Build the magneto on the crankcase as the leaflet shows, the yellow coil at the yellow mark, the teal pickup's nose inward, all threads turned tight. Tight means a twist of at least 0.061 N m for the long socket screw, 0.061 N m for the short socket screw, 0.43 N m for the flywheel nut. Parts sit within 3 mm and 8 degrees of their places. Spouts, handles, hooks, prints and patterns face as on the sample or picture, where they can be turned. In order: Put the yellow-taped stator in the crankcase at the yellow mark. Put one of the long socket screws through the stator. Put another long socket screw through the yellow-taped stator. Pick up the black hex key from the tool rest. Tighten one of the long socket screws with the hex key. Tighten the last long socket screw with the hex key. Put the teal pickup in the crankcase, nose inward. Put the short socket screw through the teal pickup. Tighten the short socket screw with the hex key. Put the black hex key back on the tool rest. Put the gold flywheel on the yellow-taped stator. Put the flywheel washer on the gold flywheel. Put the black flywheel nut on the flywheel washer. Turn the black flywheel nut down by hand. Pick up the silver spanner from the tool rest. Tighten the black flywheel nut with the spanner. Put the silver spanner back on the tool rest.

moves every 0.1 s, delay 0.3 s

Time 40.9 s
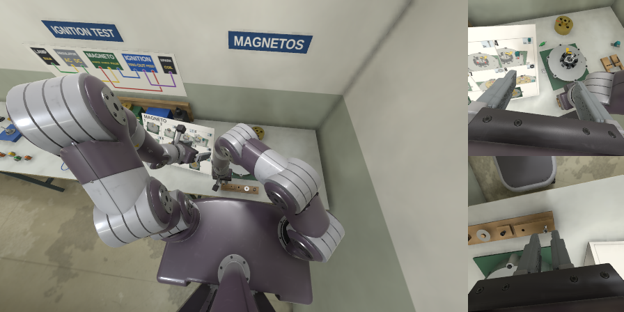C560 R485709328500600500401500512020e504588309 L463646342538574556583500444094e450539287

hold
hold
R501500499
R502500499500500500480
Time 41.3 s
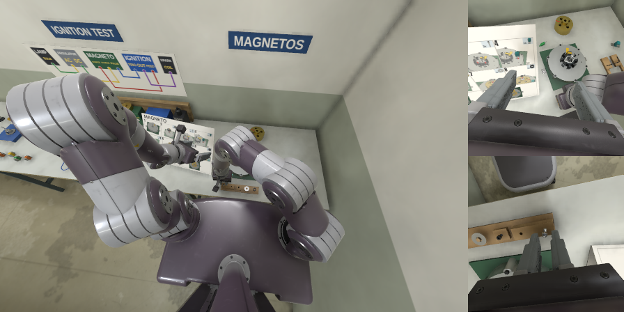C560 R485712328500600500401500512020e503590309 L463646342538574556583500444094e450539287

hold
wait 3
R501496499
R501492499
R501486499
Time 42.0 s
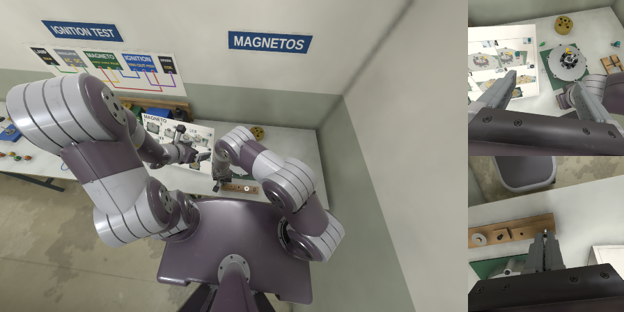C560 R485712328500600500401500512007e503590309 L463646342538574556583500444094e449539287

R502479500500502500500
R507470506500507500500
R513464513500513500500
R523463524500519500500
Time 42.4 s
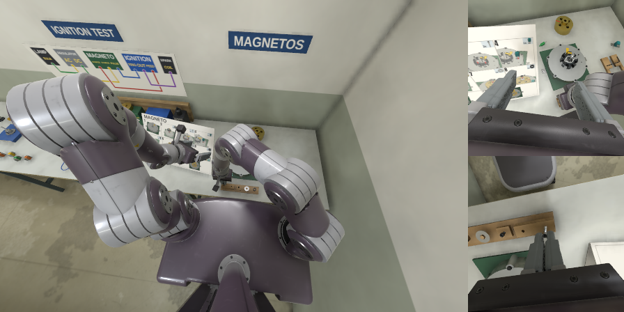C560 R486706328500600500401500513007e504585308 L463646342538574556583500444094e450539287

R532465533500524499500
R536472537500525499500
R536480538500524499500
R537488539500523499500
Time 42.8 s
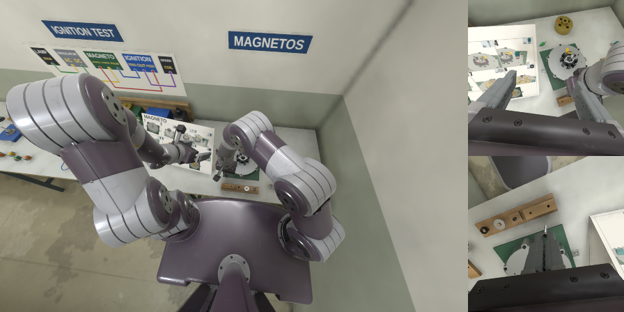C560 R494692337499600500407500538007e514574310 L463646342538574556583500444094e450539288

R538495540500523499500
R537504540501524499500
R535513537501524499500
R527517527501519499500
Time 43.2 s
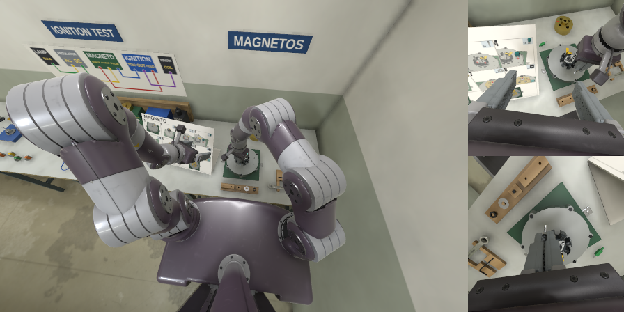C560 R509686353500600499425500567007e526572317 L463646342538574556583500444094e449539287

R516516516501513500500
R507510506501507500500
R503503501
hold
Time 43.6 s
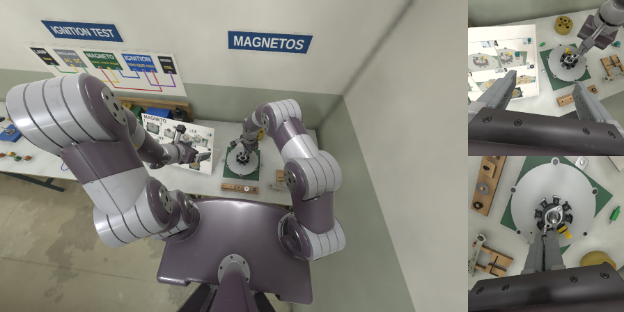C560 R519691364500600499445501583007e531579323 L462646341538574556583500444094e449539287

hold
R500503500
R500506500
R500506500
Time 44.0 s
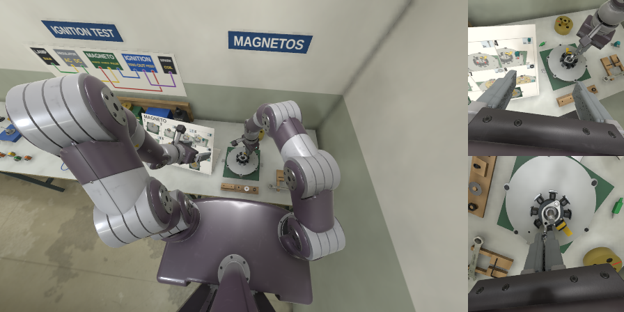C560 R521693366500600499448500586007e532581325 L462646341538574556583500444094e449539287

R500505499
R500504499
R501504499
hold
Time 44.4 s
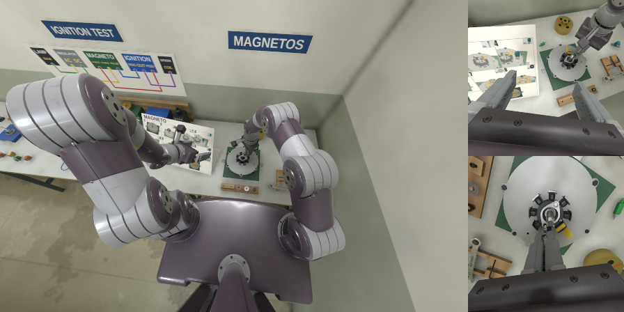C560 R520695366500600499448501585007e532583325 L462646341538574556583500444094e449539287

hold
hold
R500505499
R500511499
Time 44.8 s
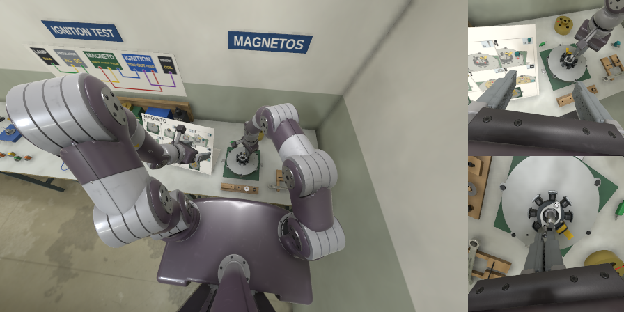C560 R521697366500600499448501585007e532584326 L462646341538574556583500444094e449539287

R501514499
R501513499
R501510499
R500506499501500500500
hold
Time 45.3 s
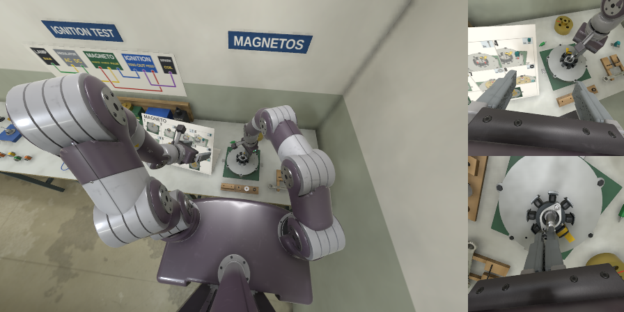C560 R521701366500600499448501585007e532589327 L462646341538574556583500444094e449539287

hold
hold
R501502498500511500500
R501502497500523500500
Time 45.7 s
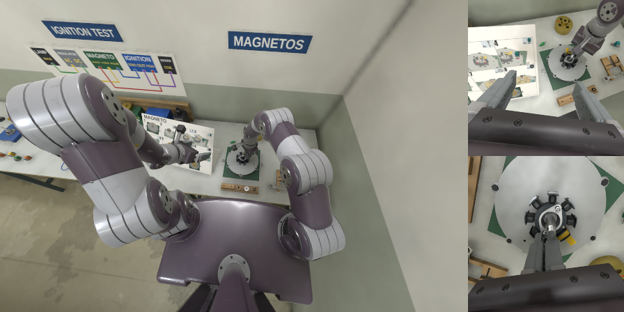C560 R520703367500600500448500585007e531590328 L462646342538574556583500444094e449539288

R502501496500534500500
R502501496500541499500
R501501495500545499500
R500501495500545499500
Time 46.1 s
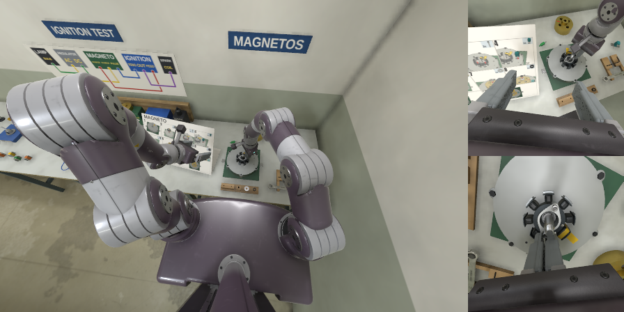C560 R521703366500600500467500594007e532589327 L462646342538574556583500444094e449539288

R500502495500545500500
R500502495500544500500
R500501496500537500500
R500501497499527499500
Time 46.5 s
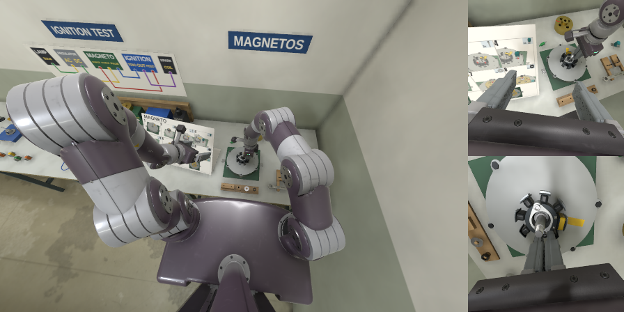C560 R521703365500600500529500596007e531589327 L463646342538574556583500444094e449539287

R500501497499515499500
hold
hold
hold
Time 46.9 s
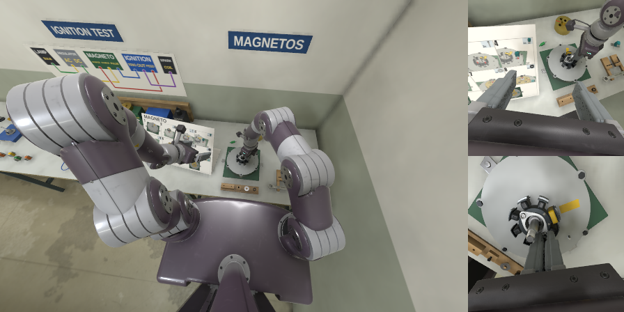C560 R520703364500600500569500572007e531588326 L463646342538574556583500444094e449539287

R501502498500500500510
R501502498500500500507
hold
hold
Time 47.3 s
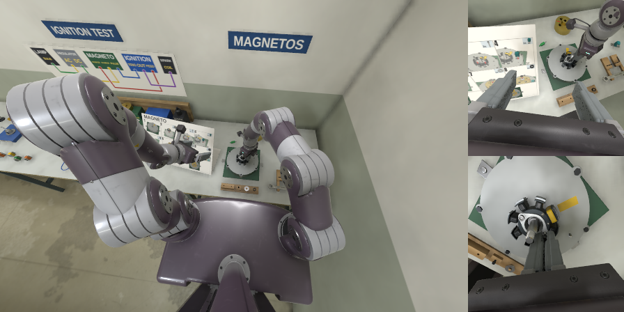C560 R520703364500600500570500571007e531588326 L462646342538574556583500444094e449539287

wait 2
R501497498500490501500
R501496498500478501500
R502496500500465500500
R502498502500456500500
